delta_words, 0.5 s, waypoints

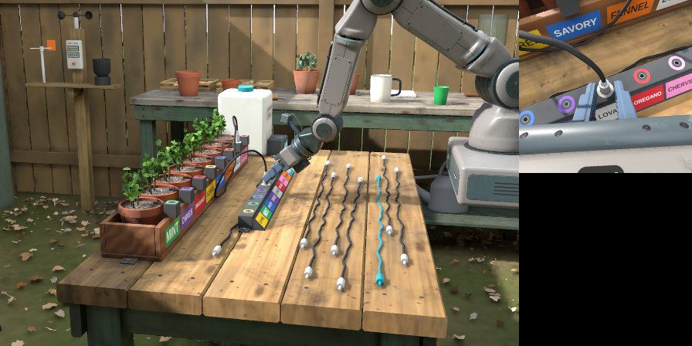R 31 428 1621, -64 69 35, 46 -2 89, 23. Base. Camera 487, 0 25 97, 100 -1 0

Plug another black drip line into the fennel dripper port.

R right 21 up 30 near 7 tipnear 1 B500500500
